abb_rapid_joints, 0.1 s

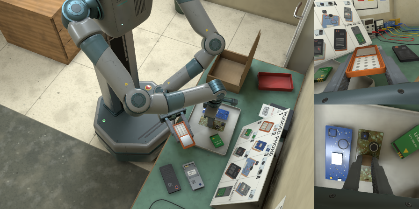R joints 63 8 -84 75 -116 85 -137, 615 32 17, 0 0 -100, 42 -91 0, 21. L joints 52 5 -116 89 -42 -82 113, 605 -137 63, 94 -34 -6, -34 -94 0, 57. Torso joints 794. Camera 1106 -685 1428, -44 35 -83, 67 74 -4
T_ROB_R: MoveAbsJ [63.5,7.8,-84.3,75.4,-116.1,84.9,-137.5], vmax, fine, tool0;
T_ROB_R: g_MoveTo 20.9;
T_ROB_L: MoveAbsJ [51.9,5.1,-115.6,89.4,-41.7,-82.0,113.2], vmax, fine, tool0;
T_ROB_L: g_MoveTo 57.4;
Set_torso [794.0];

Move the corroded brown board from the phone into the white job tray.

T_ROB_R: MoveAbsJ [63.2,7.7,-84.4,75.1,-116.2,84.6,-137.6], vmax, fine, tool0;
T_ROB_R: g_MoveTo 35.9;
T_ROB_L: MoveAbsJ [52.0,5.1,-115.6,89.5,-41.7,-82.0,113.2], vmax, fine, tool0;
T_ROB_L: g_MoveTo 47.2;
